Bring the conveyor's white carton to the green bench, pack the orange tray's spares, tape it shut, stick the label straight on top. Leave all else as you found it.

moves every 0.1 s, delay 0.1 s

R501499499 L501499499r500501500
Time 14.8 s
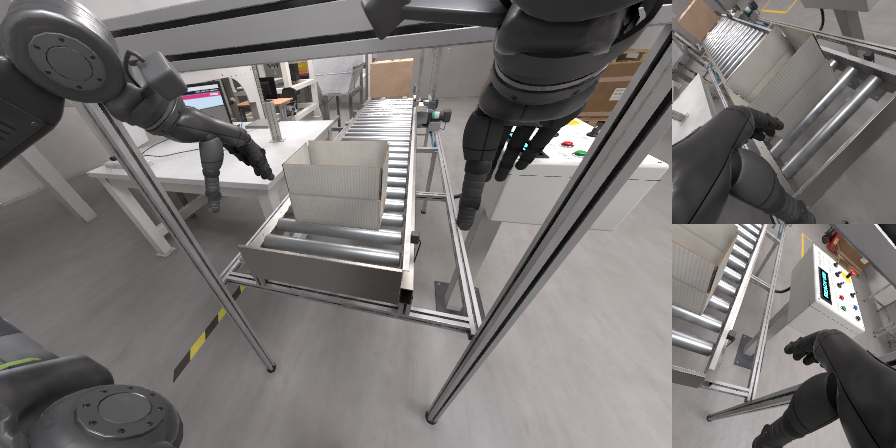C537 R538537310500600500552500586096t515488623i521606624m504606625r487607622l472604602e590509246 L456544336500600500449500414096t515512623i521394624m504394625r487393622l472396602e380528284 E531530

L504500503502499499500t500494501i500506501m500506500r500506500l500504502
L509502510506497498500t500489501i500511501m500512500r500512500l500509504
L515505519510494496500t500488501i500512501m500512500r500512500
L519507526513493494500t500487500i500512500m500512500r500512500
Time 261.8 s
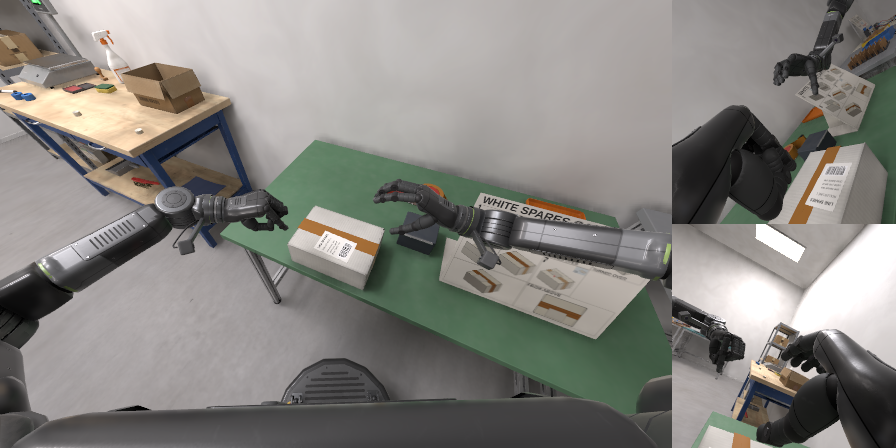C550 R529595336417552518454416529080t515499624i521594626m504594626r487595622l472595607e629557274 L468608338562578512424563486000t521457580i518455623m506456574r490460566l478461559e376581269 E498550

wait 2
Lt500499506i499492503m500500503
Lt499506526i498476505m499497519r500502511l500501504
Lt496528542i500454504m498475542r499490538l500500524
Lt495552535i501453500m498451545r498462553l498478545
Lt496546517i502463496m499443529r498436541l494442540
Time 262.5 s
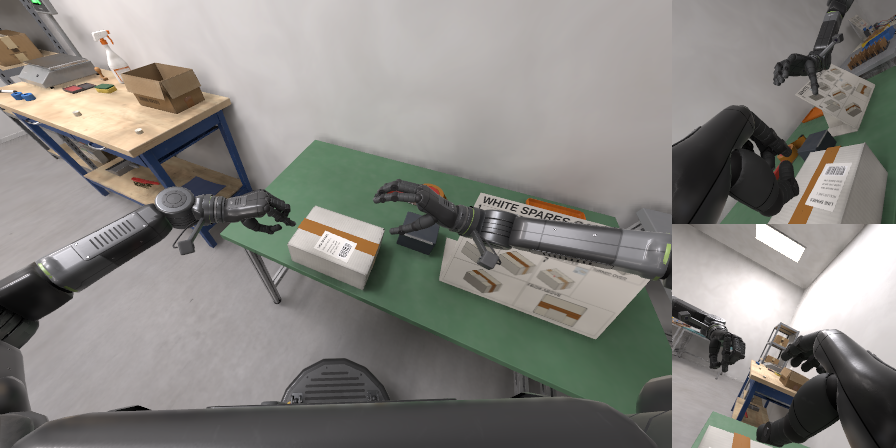C550 R529595336417552518454416529080t515499624i521594626m504594626r487595622l472595607e629557274 L468608338562578512424563485021t518471616i517424629m505445608r489458593l478464575e376581269 E498550

Lt498530501i502478495m500460508r499444517l494439518
Lt499512498i503487497m500481500r500473501l498461498
Lr500489498l499483493
hold
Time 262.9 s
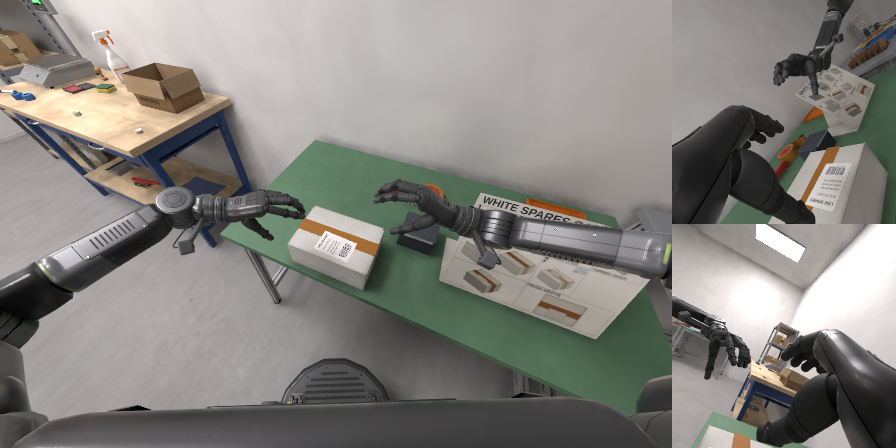C550 R529595336417552518454416529080t515499624i521594626m504594626r487595622l472596607e629557274 L468608338562578512424563486096t515512623i520395625m504394625r488397622l472400604e376581269 E498550

hold
hold
hold
hold
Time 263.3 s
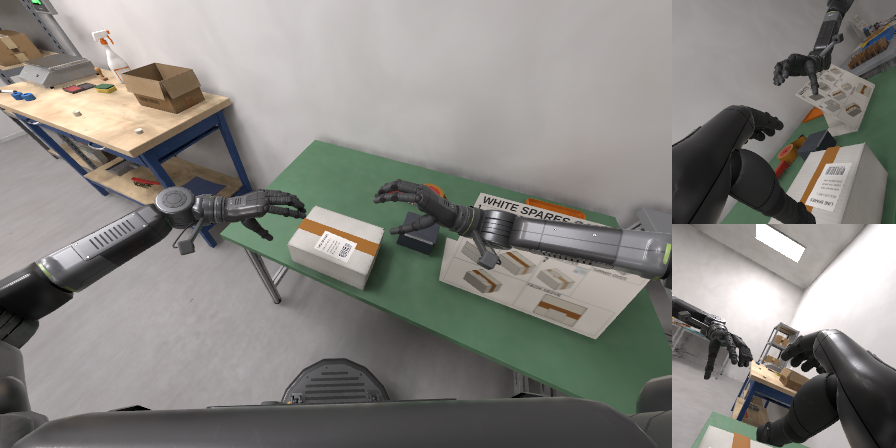C550 R529595336417552518454416529080t515499624i521594626m504594626r487595622l472595607e629557274 L468608338562578512424563486096t515512623i521394624m504393625r488393622l472396602e376581269 E498550

hold
hold
hold
hold
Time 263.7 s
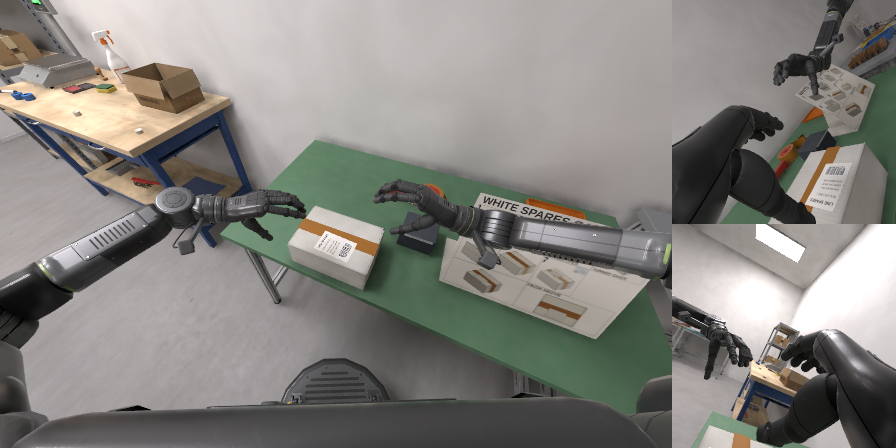C550 R529595336417552518454416529080t515499624i521594626m504594626r487595622l472595607e629557274 L468608338562578512424563486096t515512623i521394624m504393625r488393622l472396602e376581269 E498550

hold
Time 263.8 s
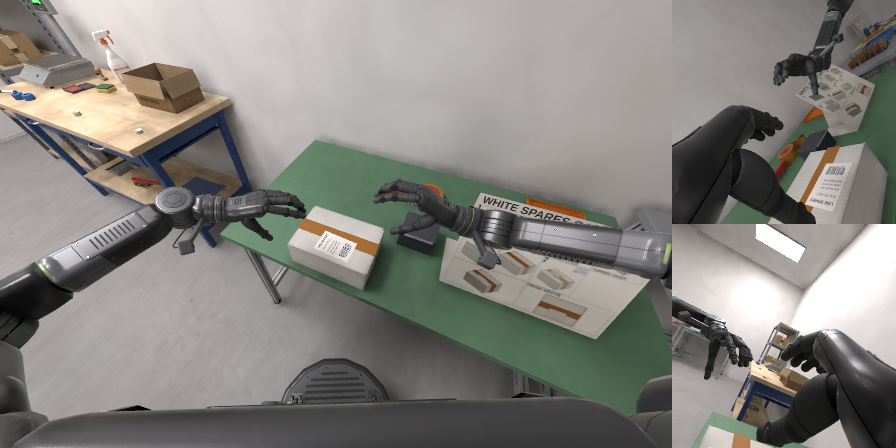C550 R529595336417552518454416529080t515499624i521594626m504594626r487595622l472595607e629557274 L468608338562578512424563485096t515512623i521394624m504393625r488393622l472396602e376581269 E498550

hold
hold
hold
hold
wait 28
done
